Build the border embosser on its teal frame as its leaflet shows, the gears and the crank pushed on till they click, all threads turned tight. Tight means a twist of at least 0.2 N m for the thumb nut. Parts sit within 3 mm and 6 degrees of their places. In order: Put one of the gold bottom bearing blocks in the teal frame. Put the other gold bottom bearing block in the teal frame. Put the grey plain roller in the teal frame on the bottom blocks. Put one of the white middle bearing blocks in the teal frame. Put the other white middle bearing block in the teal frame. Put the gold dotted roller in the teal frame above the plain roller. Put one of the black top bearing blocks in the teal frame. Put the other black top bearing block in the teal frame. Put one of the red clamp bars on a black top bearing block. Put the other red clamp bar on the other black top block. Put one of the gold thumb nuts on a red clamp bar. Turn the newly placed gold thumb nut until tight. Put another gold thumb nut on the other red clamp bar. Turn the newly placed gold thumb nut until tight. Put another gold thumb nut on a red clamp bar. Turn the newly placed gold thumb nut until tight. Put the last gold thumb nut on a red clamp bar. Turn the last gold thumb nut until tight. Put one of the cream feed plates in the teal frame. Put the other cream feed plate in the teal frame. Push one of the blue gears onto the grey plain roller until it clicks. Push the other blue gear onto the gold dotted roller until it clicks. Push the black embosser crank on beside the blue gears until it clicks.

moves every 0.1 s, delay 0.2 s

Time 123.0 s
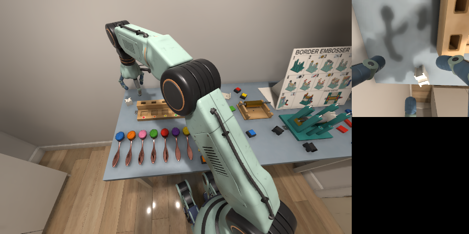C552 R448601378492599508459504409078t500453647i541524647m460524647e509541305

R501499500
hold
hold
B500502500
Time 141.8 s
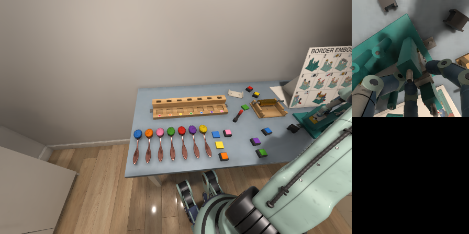C552 R672603334500600501444499583014t500494646i528516646m494504647e597528290

hold
R500500500t500503498i493497498m506496496
Rt500490500i497499499m493503499
Rt500480500i502502500m479511500
Rt500476500i504502500m475514500
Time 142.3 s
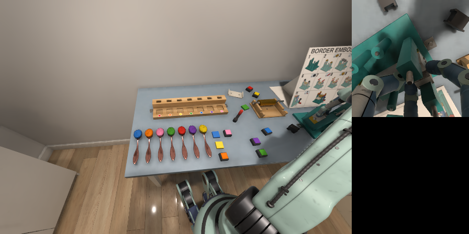C552 R672603334500600501444499583016t500492646i528516646m493504646e597528290

Rt500478501i504503501m479512501
Rm489507500
Ri501501500
Rt500498500
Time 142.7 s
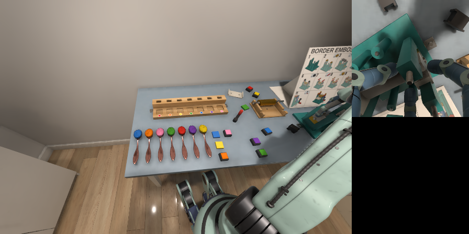C552 R672603334500600501444499583052t500467647i531518646m471517647e597528290

R500494500t500489500i509505500m491505500
R500484500t500485500i512507500m487507500
R500473500
R500464500
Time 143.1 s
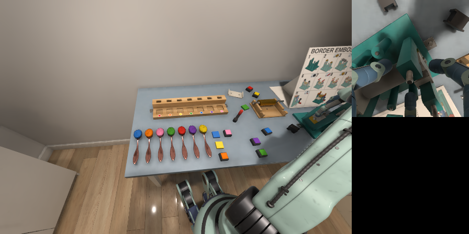C552 R672601334500600501444499583066t500459647i535521647m465520647e597528290

R495458503500502500500
R487454510500505500500
R476463521500508500500
R465479532500511500500
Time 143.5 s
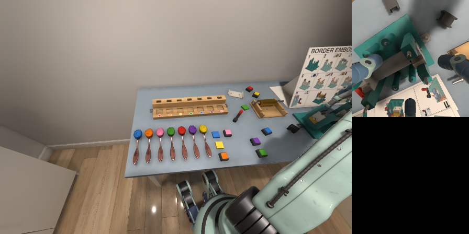C552 R670585335500600501446499584085t500449647i543525646m456525647e596527289

R458492538500514500500i501500500
R456498539500515501500
R456500539500515501500
R456500540500515501500
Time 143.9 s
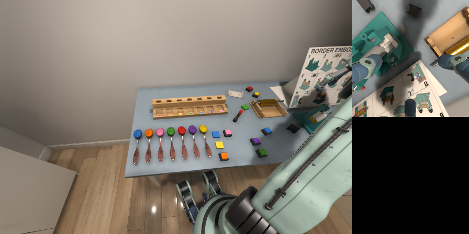C552 R655577349501600500462500592085t500449647i544525646m456525647e588525293

R457505539500514500500
R460512536500514500500
R467524530501511501500
R481538518501506501500
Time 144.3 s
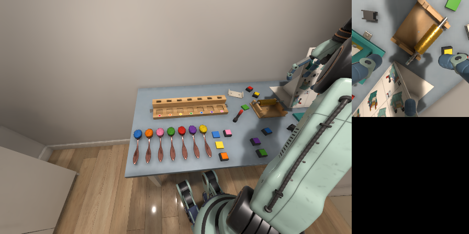C552 R634579368501600499486501599086t500449647i544525646m456525647e580527300

R492542508501503501500
R498535502
R499527500
R500520500
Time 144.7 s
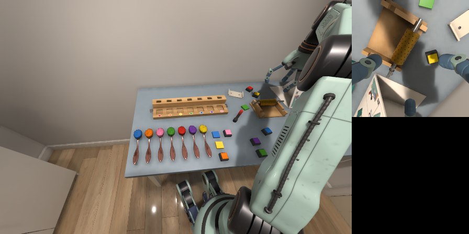C552 R628595373500600500492500600086t500449647i544525646m456525647e578528302

R501513500
R501506500
R500501500
hold
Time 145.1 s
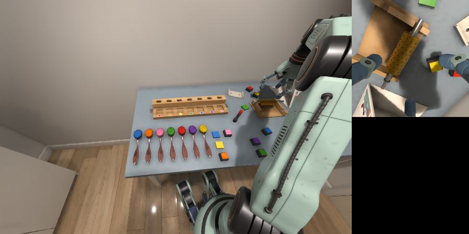C552 R628601373500600500492500600086t500449647i544525646m456525647e578528303

hold
R501508500
R502517500
R502524500499500499500
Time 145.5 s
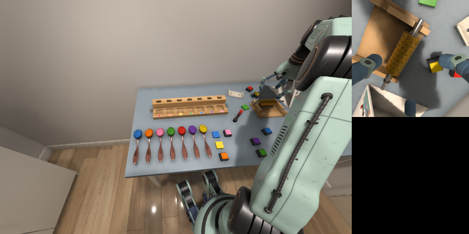C552 R628601373500600501492499600086t500449647i544525646m456525647e578528303

R502525501
R501522501
R501519500
R500514500
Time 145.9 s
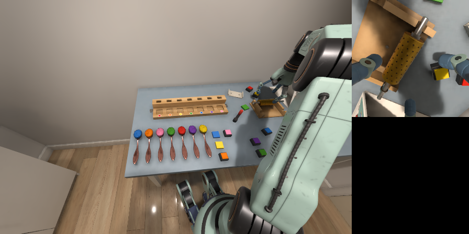C552 R629613373501600500492500600086t500449647i544525646m456525647e578530305

R500511500
R500508500
R500506500
hold
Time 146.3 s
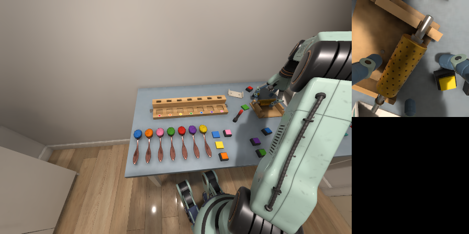C552 R629618373501600500492500600086t500449647i544525646m456525647e579531306

hold
Rt500505500i495498500m504498500
hold
Ri495498500m504498500
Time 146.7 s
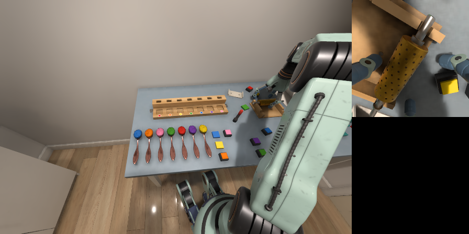C552 R629619373501600500492500600086t500449647i544525646m456525647e579532306

Rt500505500i496497500m504498500
Rt500505500i496497500m504498500
Rt500505500i496497500m504498500
Rt500506500i496498500m504497500
